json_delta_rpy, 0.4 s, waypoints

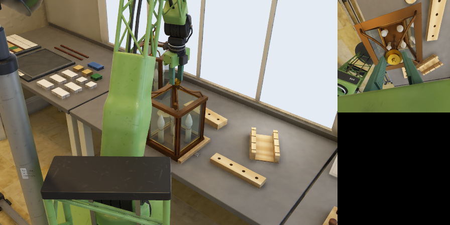R 623 -170 317, 0 0 -100, 75 -66 0, 40. Base. Camera -706 -120 1029, 84 -1 -54, -1 -100 2

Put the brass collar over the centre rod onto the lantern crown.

{"arm": {"position": {"x": 4.4, "y": 4.0, "z": 25.5}, "rotation": {"roll": 1.1, "pitch": -0.9, "yaw": -2.5}, "grip": 0.42}, "base": {"forward": 0.0, "left": 0.1, "turn_left": 0.0}}
